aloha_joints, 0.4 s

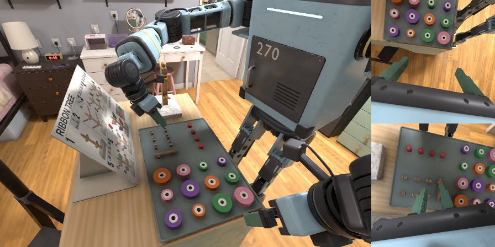R joints 91 18 -99 63 113 -89 30, 471 -104 138, -45 14 -88, -16 96 24, 28. L joints 65 67 -58 107 98 -85 111, 395 316 191, -9 -36 -93, -97 26 0, 110. Torso joints 508. Base. Camera 637 368 530, -39 -68 -62, -88 47 4
[1.127, 1.166, -1.010, 1.865, 1.702, -1.482, 1.930, 1.00, 1.593, 0.311, -1.729, 1.091, 1.971, -1.560, 0.521, 0.25, 0.508, 0.000, 0.000, 0.000]

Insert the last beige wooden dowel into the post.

[1.126, 1.166, -1.010, 1.865, 1.703, -1.482, 1.930, 1.00, 1.559, 0.181, -1.765, 0.948, 1.923, -1.501, 0.787, 0.25, 0.509, 0.000, 0.000, 0.000]
